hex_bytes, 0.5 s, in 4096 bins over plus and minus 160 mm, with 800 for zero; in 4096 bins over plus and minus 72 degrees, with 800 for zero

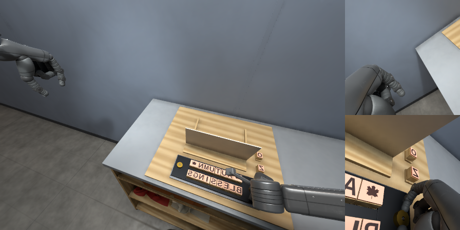R 322 602 209, 8 100 -6, 67 -1 75, 9, tips 14 30 106, 21 64 107, 6 44 63, -10 42 56, -22 42 51. L -350 215 358, 0 100 0, -29 0 -96, 25, tips 15 -19 124, 15 -75 126, 7 -43 74, -10 -40 66, -22 -40 59. Base. Head 7 42. Camera 1489, 0 67 74, 100 0 0

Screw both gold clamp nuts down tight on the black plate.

800800800800800800D417AD6E687F7FE91E884800800800800800800800800800800800800800800800BC7800800800800800800800800800800800800800800800800800800800800
